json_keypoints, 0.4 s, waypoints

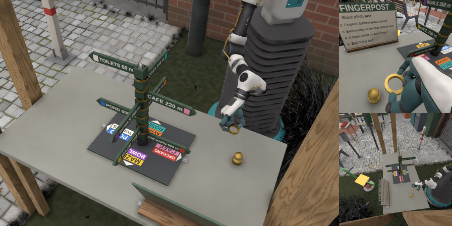R 541 -445 129, 55 4 -83, 12 -99 3, 27, tips 16 18 107, 17 76 108, 6 44 63, -10 41 56, -22 41 51. Base. Camera 1325 -972 1187, -65 20 -73, 24 97 4
{"arm": {"points": [474.6, -450.2, 229.5, 537.8, -421.8, 128.8, 543.6, -468.4, 130.2], "thumb": [16.3, 18.2, 106.9], "index": [16.7, 76.1, 107.6], "middle": [6.2, 44.2, 63.2], "ring": [-9.5, 41.5, 56.4], "little": [-21.7, 41.4, 51.1]}, "base": [0.0, 0.0, 0.000]}

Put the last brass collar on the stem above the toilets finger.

{"arm": {"points": [461.9, -498.6, 320.8, 525.7, -486.9, 218.6, 526.2, -519.7, 220.4], "thumb": [17.1, 28.0, 104.7], "index": [17.4, 66.2, 105.1], "middle": [6.2, 44.4, 63.0], "ring": [-10.5, 43.5, 55.4], "little": [-21.4, 41.5, 50.7]}, "base": [0.3, -0.4, 0.001]}
